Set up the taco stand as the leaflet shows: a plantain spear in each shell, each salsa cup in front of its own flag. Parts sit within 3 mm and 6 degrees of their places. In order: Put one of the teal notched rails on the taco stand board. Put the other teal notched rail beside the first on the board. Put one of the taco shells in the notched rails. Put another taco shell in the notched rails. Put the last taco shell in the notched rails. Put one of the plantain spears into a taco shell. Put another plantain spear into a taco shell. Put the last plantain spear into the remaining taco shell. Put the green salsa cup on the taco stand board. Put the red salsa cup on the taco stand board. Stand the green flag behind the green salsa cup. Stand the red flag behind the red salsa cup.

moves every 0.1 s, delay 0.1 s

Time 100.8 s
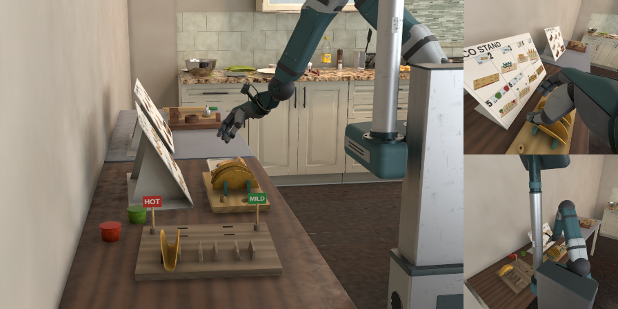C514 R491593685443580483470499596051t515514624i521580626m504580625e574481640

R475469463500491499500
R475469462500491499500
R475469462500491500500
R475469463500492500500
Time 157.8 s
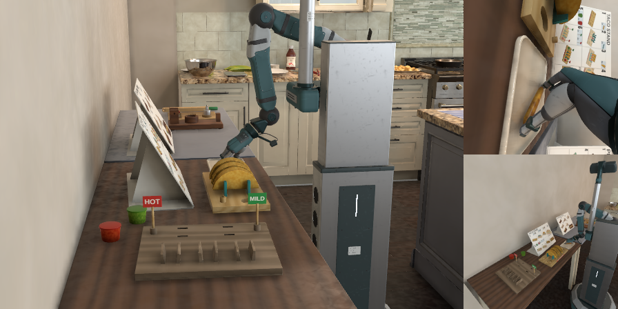C514 R492641788452579538438500422066t515490623i515599626m506543570e525509791

R498477503496505498500
R497474505493509495500
R496474506491512493500
R495476507490513493500
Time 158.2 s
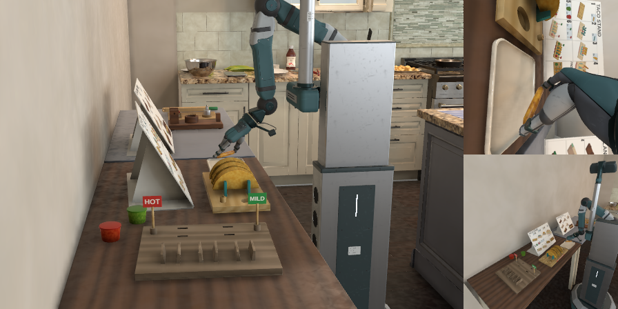C514 R491631789459584536431497428066t515490623i515599626m506543568e530499793

R495478507489514494500
R495480508489514494500
R495480508490514493500
R495480508490514493500
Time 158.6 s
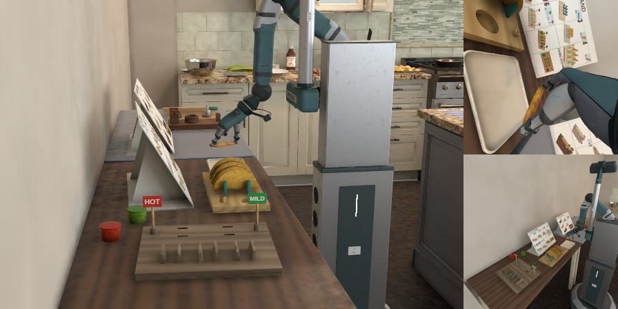C514 R489622792474592529417494444066t515490623i515599626m506543568e538488798

R495481508490514494500
R494482508490514494500
R495482508491514494500
R495482508491514495500
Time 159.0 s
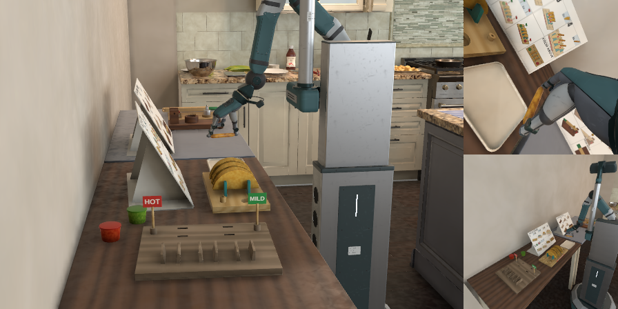C514 R488615795489598518407496464066t515490623i515599626m506543568e545480801

R496485507492513495500
R497488506494510496500
R498492504496507498500
R499495503498504499500
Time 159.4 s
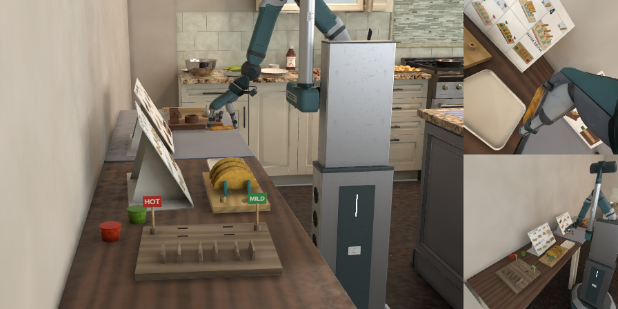C514 R487609797497600509402499481066t515490623i515599626m506543568e550476804

R499497502499502499500
hold
R500500500
hold
hold
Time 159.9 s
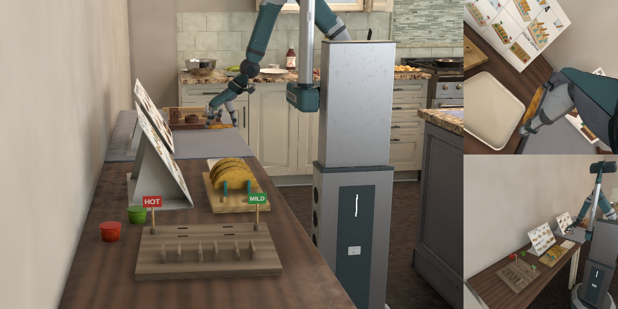C514 R486608797499600507401500483066t515490623i515599626m506543568e552475805

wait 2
B498500500
B491500500
B480500500
B470500501
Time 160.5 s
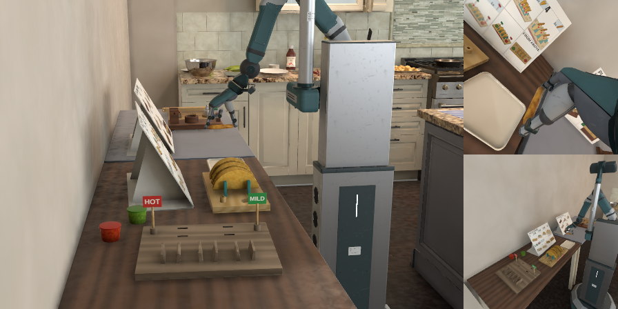C514 R486608796499600507401500483066t515490623i515599626m506543568e552475803

B460500501
B452500501
B445500500
B439500501
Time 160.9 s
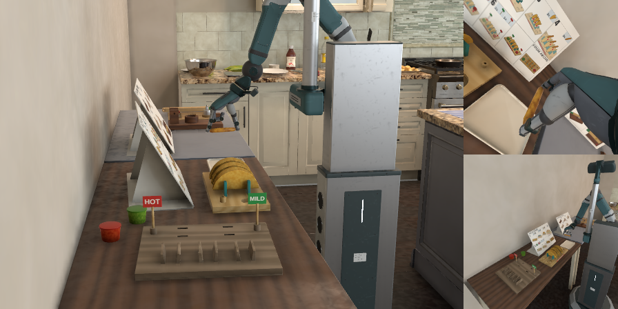C514 R489608780499600507401500483066t515490623i515599626m506543568e554475787

B435500501
Rt499506502 B432500501
B432500501
B433500501
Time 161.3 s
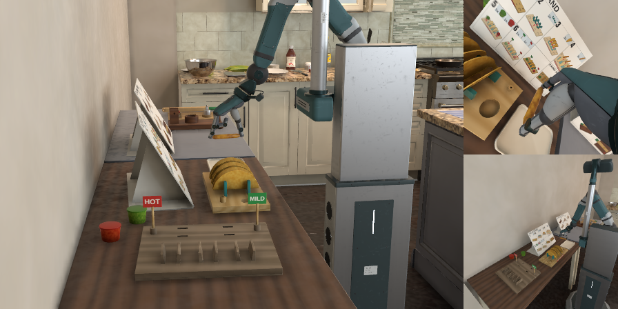C514 R492608752499600507401500483066t515489623i515599626m506543568e557475759

B436500501
B441500501
B447500501
B454500501
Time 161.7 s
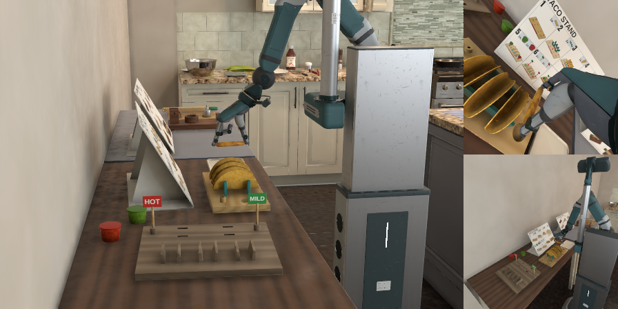C514 R496608724499600508402500483066t515490624i515599626m506543568e561475732

B462500501
B472500501
B483500500
B493500500
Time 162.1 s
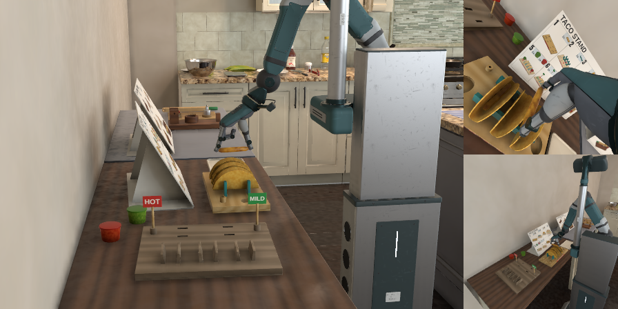C514 R498608707498600508402500482066t515490624i515599626m506543568e564475715

hold
hold
hold
hold
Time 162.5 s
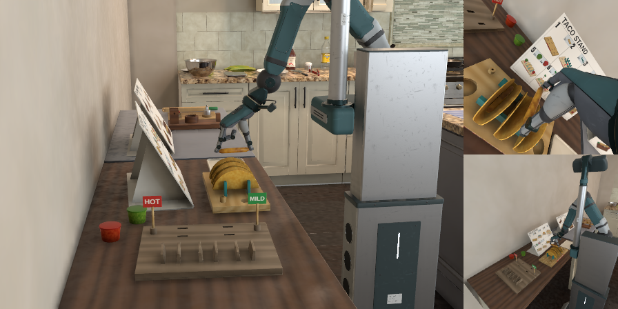C514 R499608705499600507402500482066t515490624i515599626m506543568e564475713

R500506501500500501500
R499513503
R499519504500501502500
R499522504500501503500
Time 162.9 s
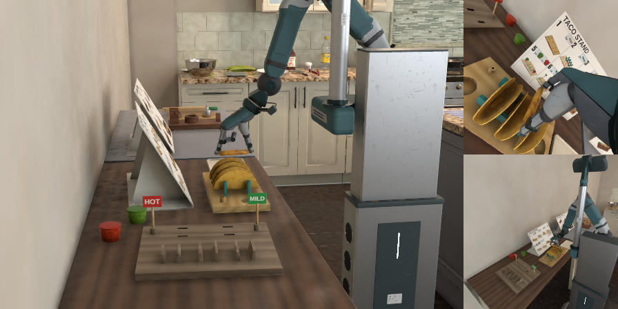C514 R499611706498600508402499482066t515490624i515599626m506543568e561477713

R500518503
R500511502t501506502
R500505501
hold
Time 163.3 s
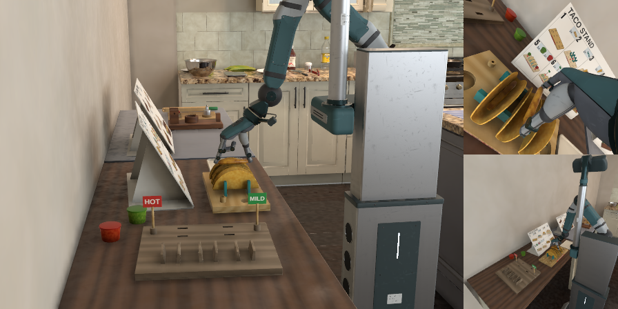C514 R498618707495600508401497483066t515490624i515599626m506543568e555482713

hold
hold
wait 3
R500505500
R501510500
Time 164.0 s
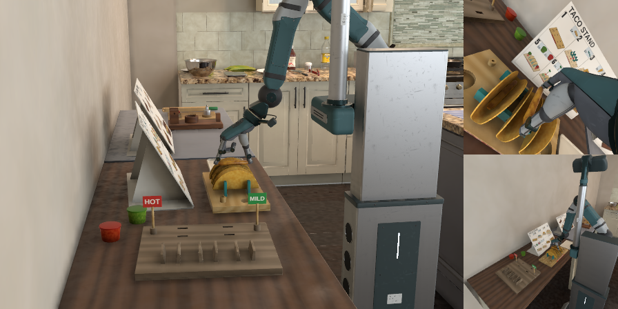C514 R498618707495600508401497483066t515490624i515599626m506543568e555483713

R501512500500500501500
R501513500
R500514500
R500513500
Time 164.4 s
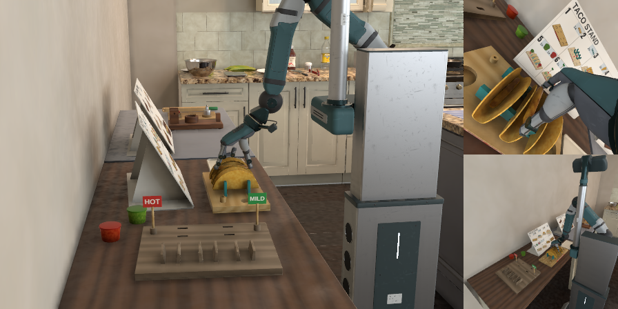C514 R498623707494600508401496483066t515490624i515599626m506543568e551486713

R500511500
R500509500
R501507500
R500505500
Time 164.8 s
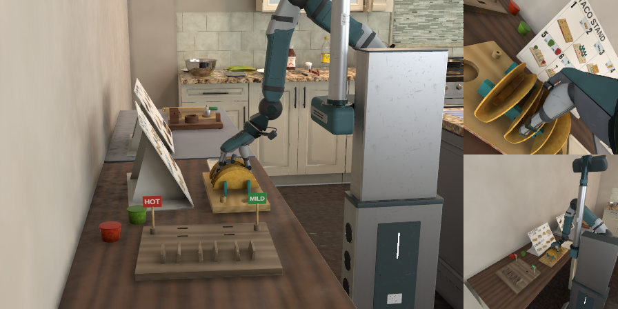C514 R498628707495600508401496483066t515490624i515599626m506543568e547491713

R500503500
hold
hold
Rt500504501
Rt500501500i499500500
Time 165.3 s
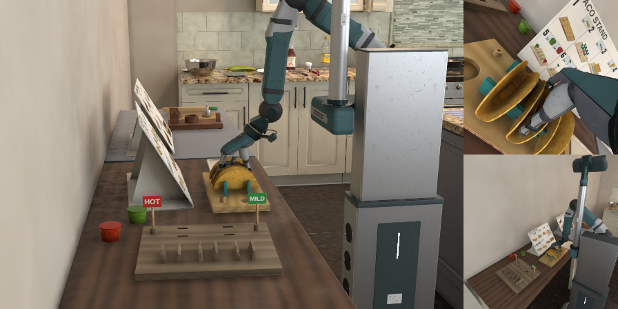C514 R498630707494600508402496483066t515490624i515599626m506543568e546492713

Rt500499500i500501500
Rt500498499i500504499
hold
hold
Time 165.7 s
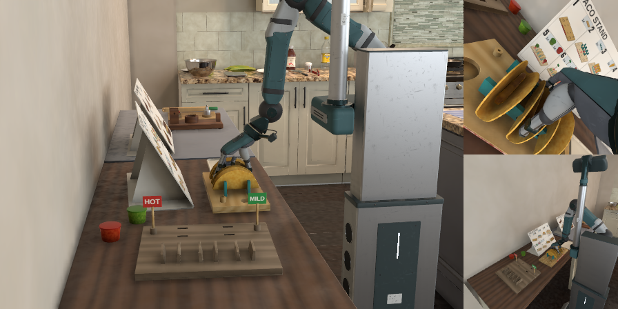C514 R498630707494600508402496483069t515488623i515601625m506543568e546492713

Ri500502499m500500503
Ri500502499m500500504
Rm500500505
Ri500504499
